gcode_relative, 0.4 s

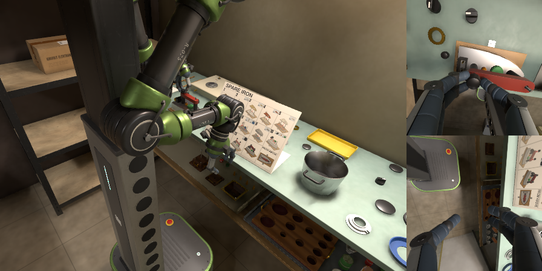R 162 -216 164, 31 1 -95, 95 4 31, 49, tips 0 -34 146, 12 32 147, -12 32 147. L 469 388 147, 0 0 -100, 9 -100 0, 17, tips 0 18 146, 12 -17 147, -12 -16 147. Base. Camera -364 -641 775, 57 58 -59, 73 -68 4

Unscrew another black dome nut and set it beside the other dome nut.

T1 G91 G1 X0.0 Y0.0 Z0.0 A0.0 B0.0 C0.0 S49.5
T2 G91 G1 X1.3 Y0.5 Z-0.2 A0.0 B0.0 C34.6 S0.3
T2 M100 (thumb) 0.0 -9.4 -4.6
T2 M100 (index) 0.0 8.6 -3.5
T2 M100 (middle) 0.0 8.8 -2.4
